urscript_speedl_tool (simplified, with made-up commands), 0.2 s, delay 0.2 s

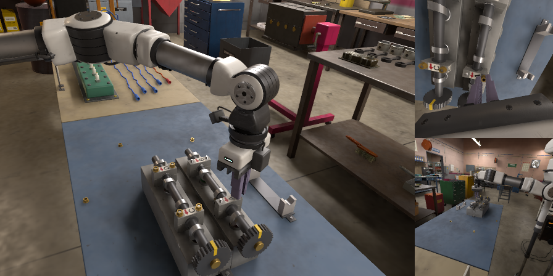R 89 401 456, 0 100 0, 61 0 79, 9. Base. Camera 530, 3 52 85, 100 -6 0

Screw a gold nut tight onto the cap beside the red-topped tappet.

speedl(in_tool([0.001, 0.002, 0.000, -0.01, -0.01, 2.08]), a=5)
rq_move(254)
set_base([0.000, 0.000, 0.00])
